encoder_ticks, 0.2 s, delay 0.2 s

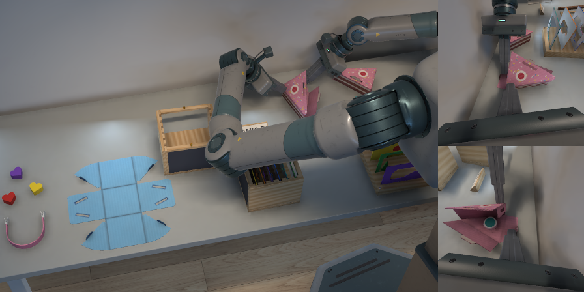R joints 54 21 -84 76 -103 41 -29, 644 45 18, 14 60 -79, 97 -23 0, 0. L joints 37 34 -46 82 -96 68 -63, 621 132 60, 4 -67 -75, -100 -6 0, 0. Torso joints 824. Base. Camera -622 918 1658, 55 -26 -79, -41 -91 0
2668,2291,1093,2917,876,2512,1714,0,2464,2433,1521,2984,956,2816,1333,0,824,0,0,2048

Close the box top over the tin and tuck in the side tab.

2665,2286,1091,2906,875,2511,1711,0,2521,2414,1451,3026,834,2870,1472,0,824,0,0,2048
